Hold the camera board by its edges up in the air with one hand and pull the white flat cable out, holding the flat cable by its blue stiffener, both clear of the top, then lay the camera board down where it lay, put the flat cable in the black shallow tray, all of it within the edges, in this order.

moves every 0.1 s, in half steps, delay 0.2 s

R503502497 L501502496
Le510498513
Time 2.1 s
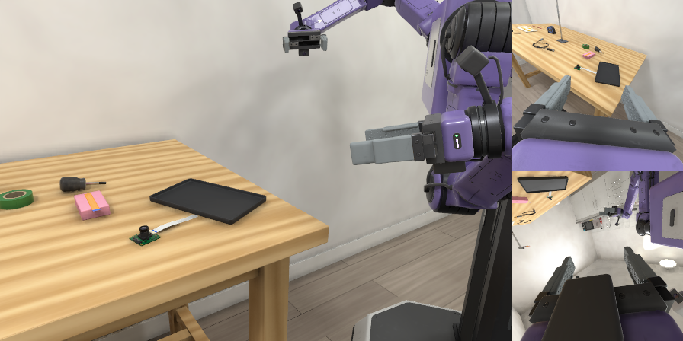C519 R536506517494518402600496493094e616460581 L538538375413524542544504589094e600574416

Le533498507
Le557496502
Le572494498
R501502493501500501460 L497504494501498499460e568492496
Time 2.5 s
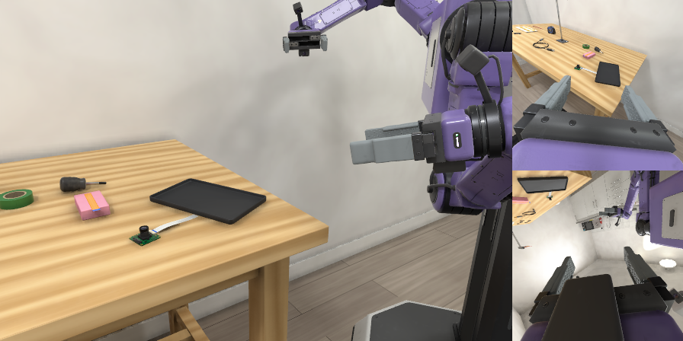C519 R536506518494518402600495493094e616460581 L538538375413525542544505589094e604574415

R496508482504498507460 L474514486501490496460e537496502
R487514468507496515460 L446524478504482490485
R477522452512494523460 L412536473504472484500
R470528442514492528460 L388542471507464479500
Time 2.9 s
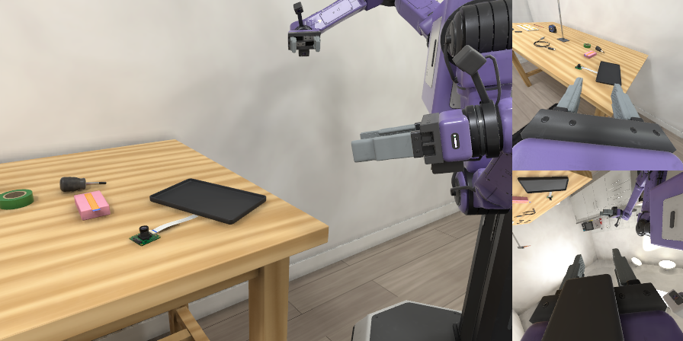C519 R536507516494520402600499494053e614460580 L535539373412526539541503591050e612573413

R467532437516492532500 L375542479507458476500
R468534435517492534500 L373538490507456476500
R468532435517492534500 L378530504505456474500
R468534435517492534500 L388524517505456474500
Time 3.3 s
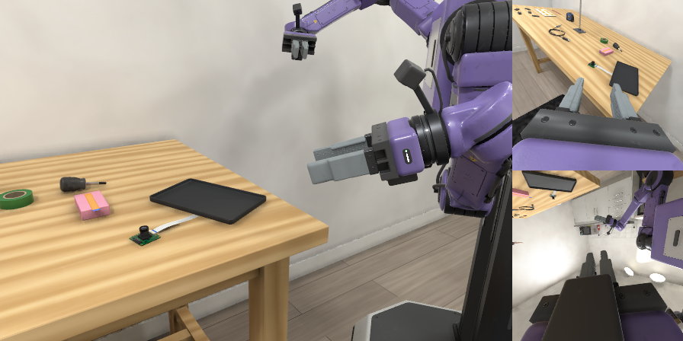C519 R530511507495526404599515499013e607459575 L516546370409536522522495597050e602574415

R465532435516492535500 L404518529505456474500
R467534434516492535500 L418516535505456474500
R467532434516494535500 L428514536505456474500
R467532434517494534500 L430514529505456474500
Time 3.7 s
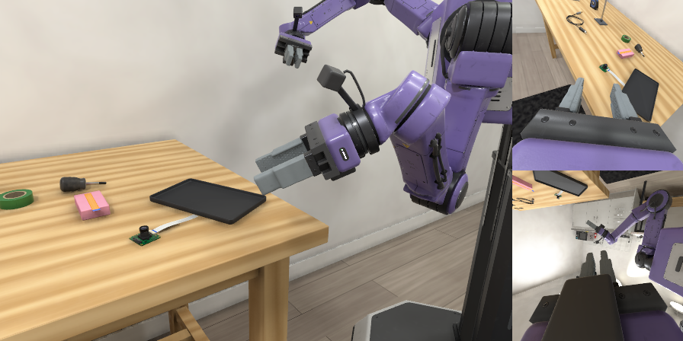C519 R525517497494534406594534506013e600459569 L499549374413548503498490600050e592573421

R465532435517494534500 L422520522505456474500
R465532435517492534500 L412524512505456474500
R465534435517492534500 L404528509505458474500e410462541
R465534435517492534500 L401530509505458474500
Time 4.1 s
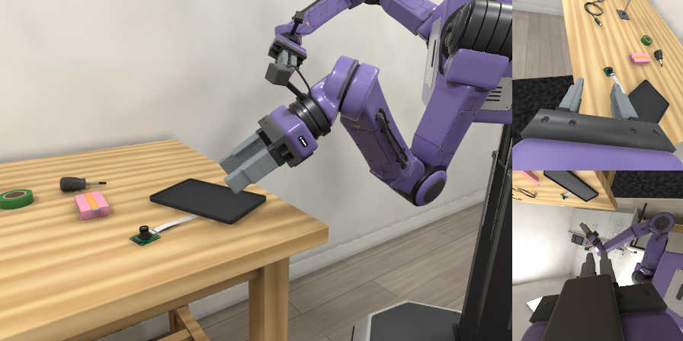C519 R519522487491541409586550513013e594460563 L487552379422561485473489596050e582571427

R465534435517492534500 L403532511505458474500
R465532435517492534500 L405536511505458474500
R465532435516492535500 L408542508505458474500e408434539
R464530437517492534500 L411548508505458474500e409422548
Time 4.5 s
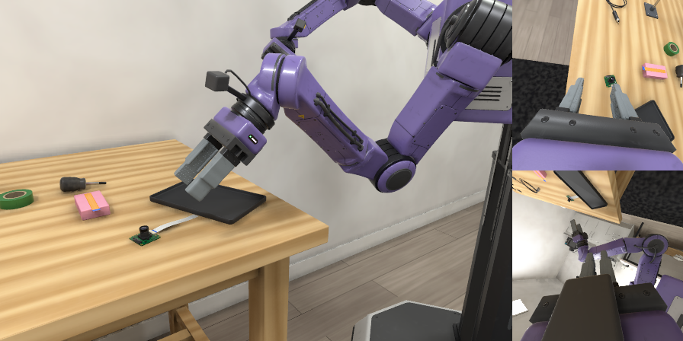C519 R514527477487547413574563523013e588462555 L471557381437572470450492586050e567564430

R468530441516494532500 L418558509507460476500e416418543
R471524449514494528500 L428560511505464477500e428422533
R478522459512496523500 L446556509504472484500e445436525
R484516468509496517500 L466544506503480489500e462448522
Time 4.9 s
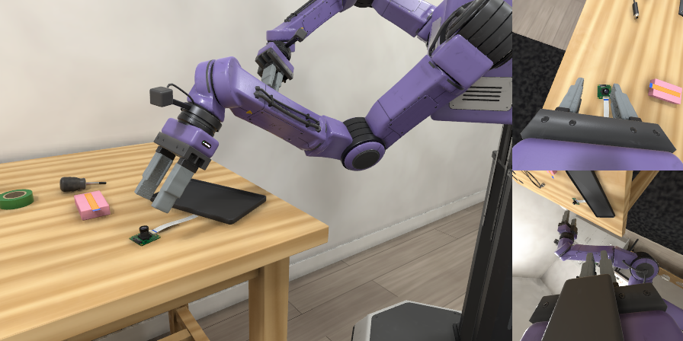C519 R508532468482552416561573532013e583464548 L457565382455580460431497573050e553552435

L482530504e480468520
hold
R500502494
hold
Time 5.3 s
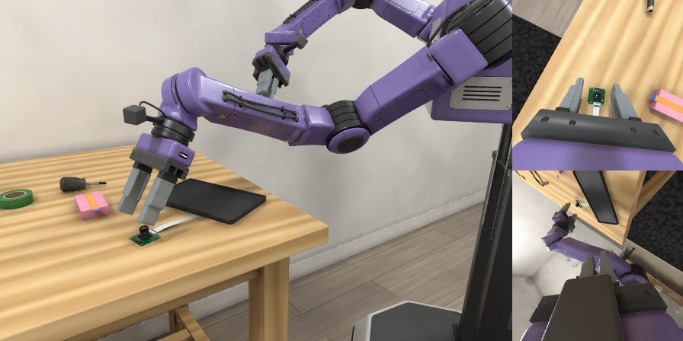C519 R506533464480553418555576535013e581465545 L453571383463582457425500566050e548546437

hold
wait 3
R501502496 L503506494
R503502494
hold
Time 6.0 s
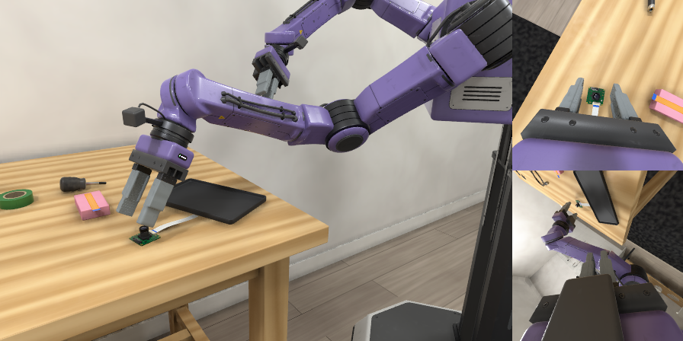C519 R506533464479553418555576535013e581465545 L452571383463583458425500566050e548546437

hold
hold
hold
L497514497
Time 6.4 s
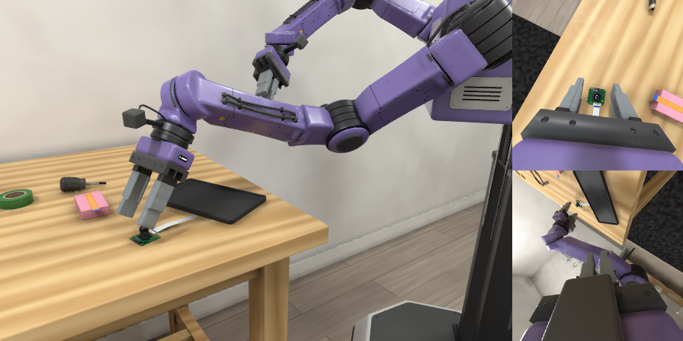C519 R506533464479553418555576535013e581465544 L453571383463583458425500566050e548546437

L494524497
L491536494501500499500
L491538494
L494536494
L497532497
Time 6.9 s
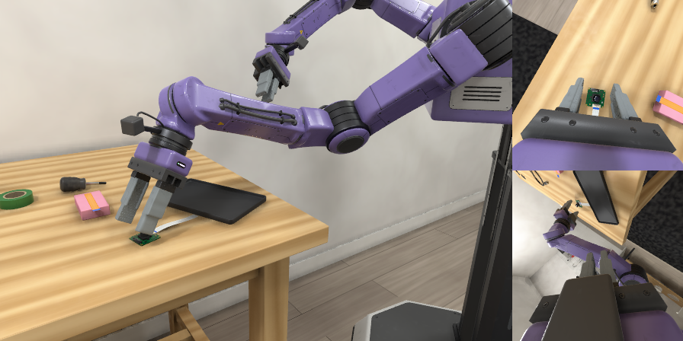C519 R506533464479553418555576535013e581465544 L451575382463583458425500566050e548547435

L499526499
L500520497
hold
hold
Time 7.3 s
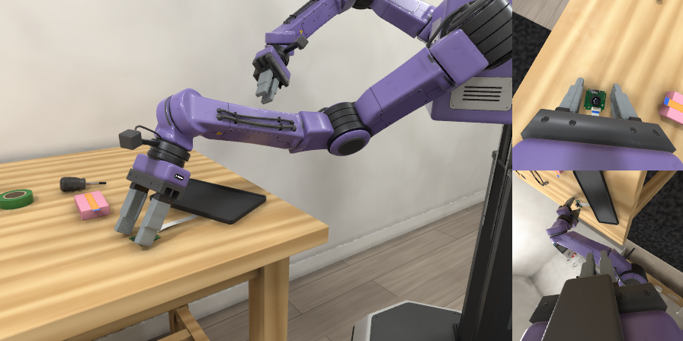C519 R506533464479553418555576535013e581465544 L451579382463583458425500566050e548547435

L501508499
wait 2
L501508499501500499481
R500502497 L501506499
hold
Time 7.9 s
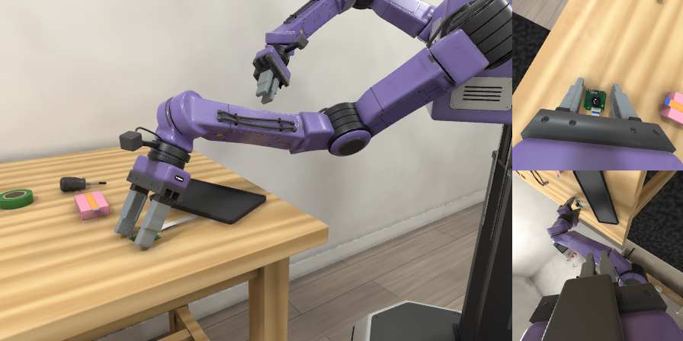C519 R506533464479553418555576535013e581465544 L451579382463583458425500566050e548547435

hold
hold
L501506496
hold
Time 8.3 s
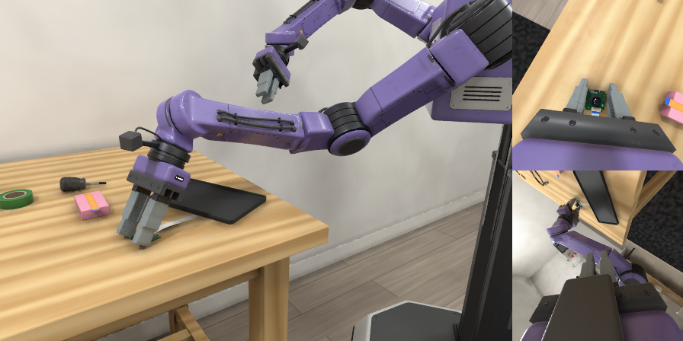C519 R506533464479553418555576535013e581465545 L451579382463583458425500566037e548547435

hold
R499502493500500503500 L500488497504506501500
R497504489503500506500 L500468500506512503500
R494506483504498510500 L500436506511522506500e496484518
R491508477507498513500 L503414514516530507500e490476521
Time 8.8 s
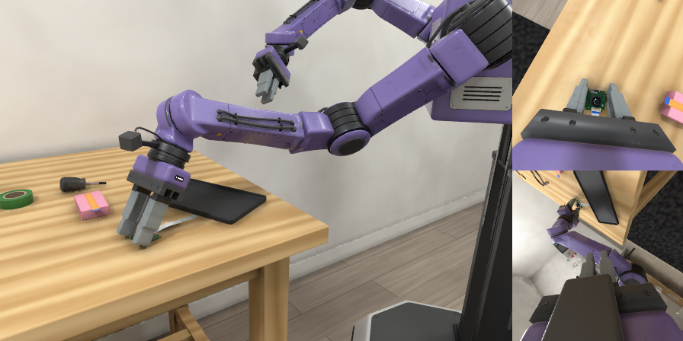C519 R506534463479553418554576535013e581465544 L451578382462583460427499568037e548547435

R490508473507496515500 L509408528521536507500e493474527
R487510468509496517500 L516420544521540507500
R484510468509496517500 L523442559524542507500
R486512466510496518500 L532458570523542508500
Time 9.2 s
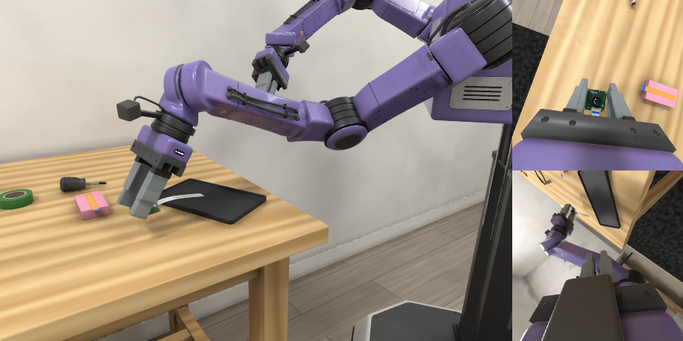C519 R504535460476554419547579539013e580466542 L452564386453585476440489579037e547544438

R484512468510496518500 L536472577524542507500
R486512466509496520500 L539476583524542507500e527498544
R484514465509496520500 L540480584524542507500e526500539
R484516462509496517500 L542482586524542507500e529502536
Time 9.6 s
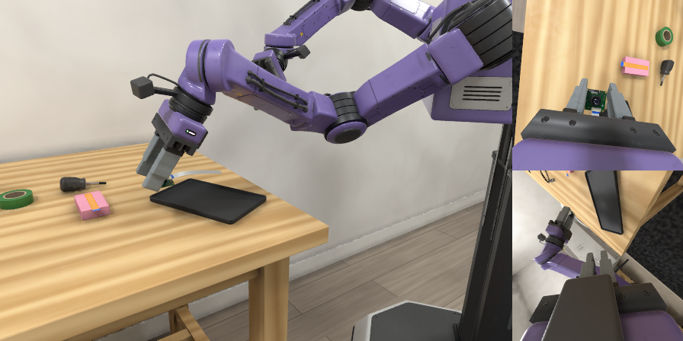C519 R502536455473556422538581544013e578467537 L457558398446584497460477589037e549543444

R483518461509496517500 L542482586526544508500e527502535
R481518459509496517500 L542482586526544508500e529512522
R483520461509496517500 L545480586526544508500e528524508
R483520461507498515500 L545480586524542507500e528528503
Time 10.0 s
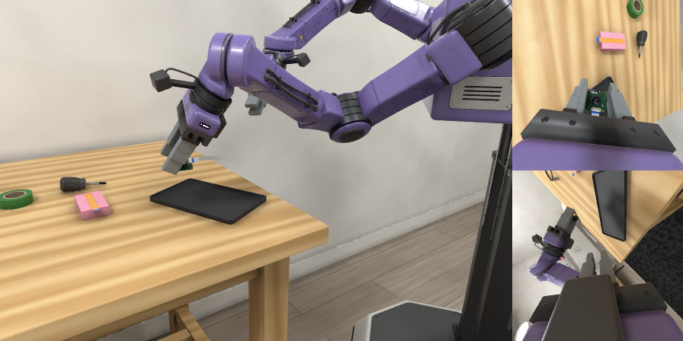C519 R499539449469557424529582549013e577470532 L463554412444580521483464592037e553544448

R487520465506498511500 L546480584524542507500e531536491
R486518469504498510500 L546480584524544507500e528534488
R488518475504498507500 L546482582524542507500e527530490
R490518476503500506500 L545482577523540505500
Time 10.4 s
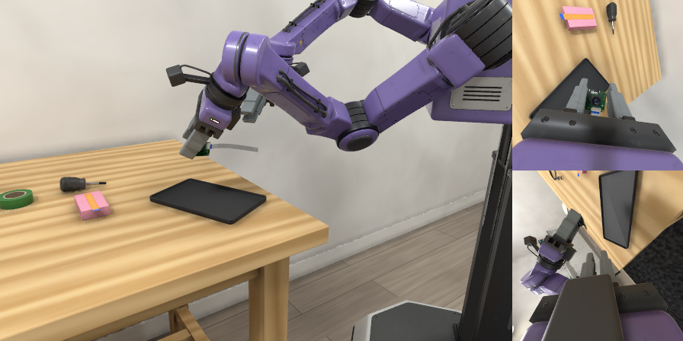C519 R496542444467557425523582552013e575473527 L470551426448574543505453588037e557550445

R491514480501500504500 L537486565520534505500
R494512483 L530490549516526504500
R496510487500500503500 L520494528
R496506490 L510498513506510500500
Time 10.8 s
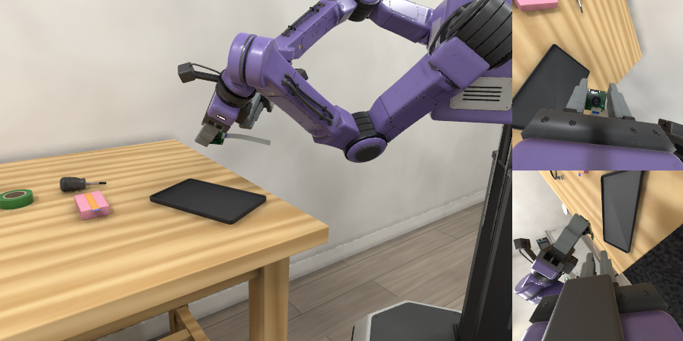C519 R495544441465557425520582553013e574476524 L476548437455567560523444580037e560554443

R499504493501500501500
hold
L503502497500500500500
R500502497
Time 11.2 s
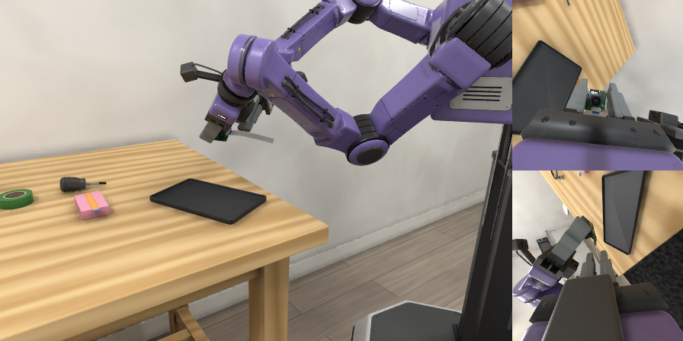C519 R494545440465557426519582554013e574476523 L477547439458565563527442577037e561555442

L503502497
hold
hold
Re495512534
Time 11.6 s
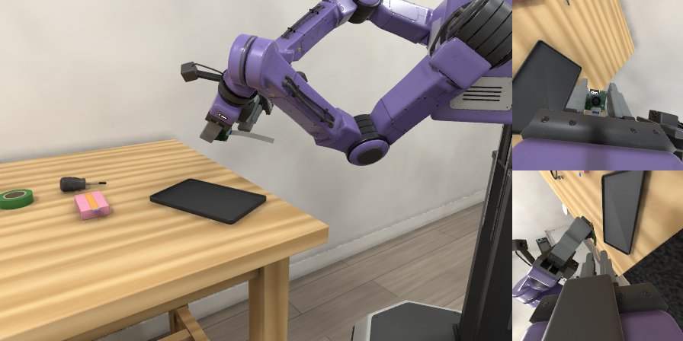C519 R494545440465557426519582554013e574476523 L477547439458565563527443578037e561555442

Re492520545
Re491528552
Re489532551
Re491536552
Re492536551
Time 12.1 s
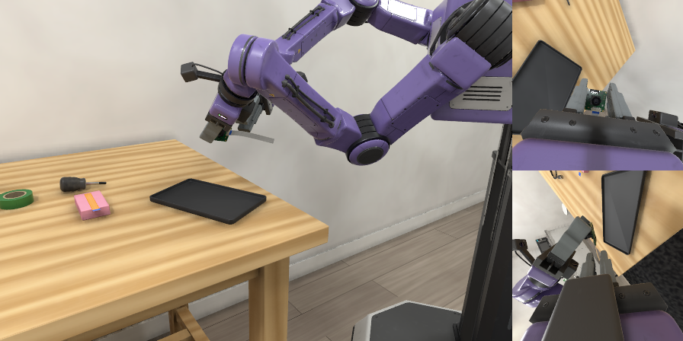C519 R494545440465557426519582554013e572479527 L477547439458565563527443578037e561555442

Re493536550
Re495538548
Re495542548
Re495544545
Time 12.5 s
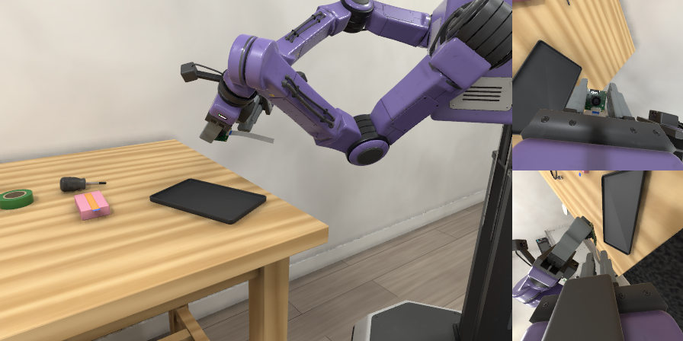C519 R494545440465557426519582554013e571484531 L477547439458565563527443578037e561555442

R496506490e496546535
R490512482e495546517
R486518475500502500500
R484520473
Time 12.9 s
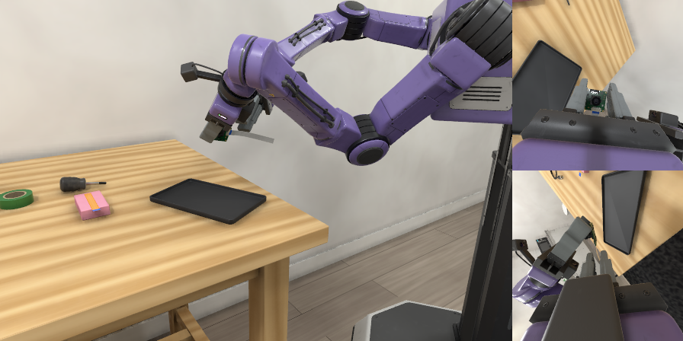C519 R494545439465557426519582554013e570490533 L477547439458565563527443578037e561555442

R486518478
R490512482
R494508489
hold
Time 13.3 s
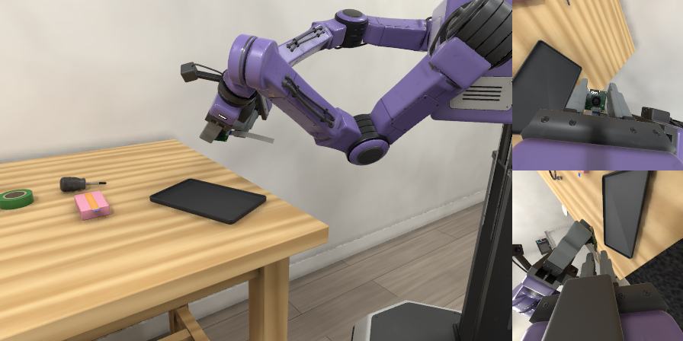C519 R491548436465557426520582554013e569495529 L477547439458565563527443578037e561555442

hold
hold
R501502496501502501487
hold
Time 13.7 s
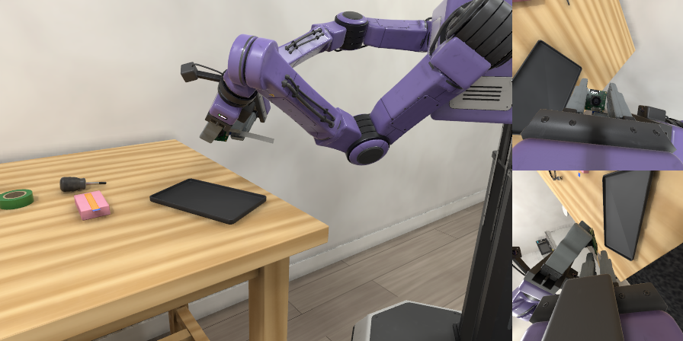C519 R491548435464557426520582554013e569495529 L477547439458565563527443578037e561555442

hold
R501502496500500500500
hold
hold
